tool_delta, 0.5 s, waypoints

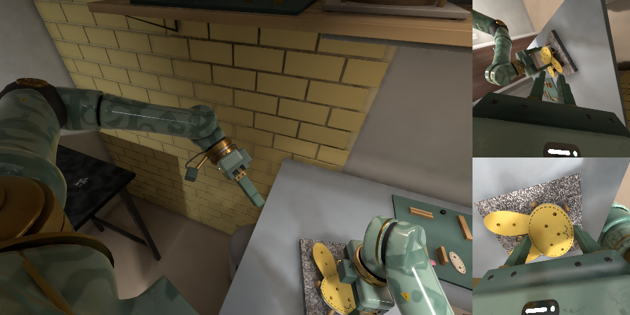R 244 533 165, 0 100 0, -14 0 -99, 83. L 46 398 308, 60 61 -52, -13 72 68, 24. Base. Head 40 41. Camera 604, 0 66 75, 100 0 0

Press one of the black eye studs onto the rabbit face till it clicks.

R500500491500500500515 L497504497498502505497 B500500500 E499500
